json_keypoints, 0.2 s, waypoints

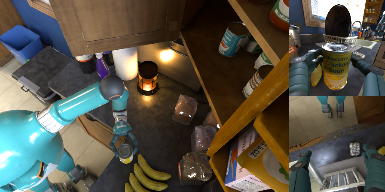R 371 34 173, 0 0 -100, 0 100 0, 126, tips 0 -75 146, 12 74 147, -12 74 147. L 341 386 115, 86 -51 0, -51 -86 0, 61, tips 0 39 145, 12 -39 147, -12 -39 147. Camera 584 276 1025, -39 35 -85, 66 75 1
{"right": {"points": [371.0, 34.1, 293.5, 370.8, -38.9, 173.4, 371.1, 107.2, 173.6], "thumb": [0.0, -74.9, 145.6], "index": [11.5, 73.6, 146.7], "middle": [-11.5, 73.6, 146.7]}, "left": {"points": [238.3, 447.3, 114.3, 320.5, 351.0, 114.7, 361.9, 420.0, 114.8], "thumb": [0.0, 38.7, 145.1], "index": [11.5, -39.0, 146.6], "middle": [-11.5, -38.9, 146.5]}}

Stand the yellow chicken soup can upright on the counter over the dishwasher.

{"right": {"points": [370.5, 33.7, 294.0, 370.4, -39.3, 173.9, 370.7, 106.8, 174.0]}, "left": {"points": [235.7, 444.8, 88.9, 321.5, 354.7, 88.5, 355.4, 410.9, 88.5], "thumb": [0.0, 14.0, 139.1], "index": [11.5, -17.4, 142.7], "middle": [-11.5, -18.3, 142.7]}}
